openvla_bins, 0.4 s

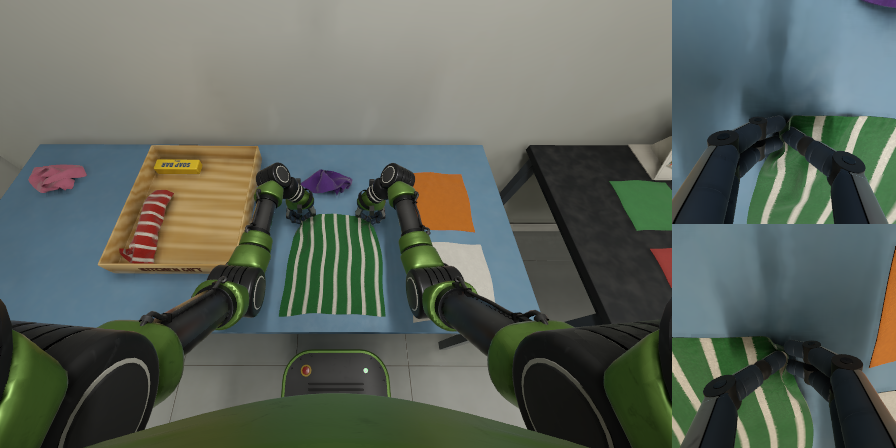R 121 -18 996, 8 48 87, 100 -3 -7, 0, tips 0 -7 142, 12 9 145, -12 8 145. L -125 -20 998, -8 49 87, 100 -1 10, 0, tips 0 7 142, 12 -7 145, -12 -8 145. Base. Head 0 60. Camera 880, 0 -49 -87

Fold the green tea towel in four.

128 128 108 136 128 128 0 128 128 128 128 127 128 128 127 128 128 128 107 136 130 128 0 128 128 128 128 129 128 128 128 128 128 128 128 128 128
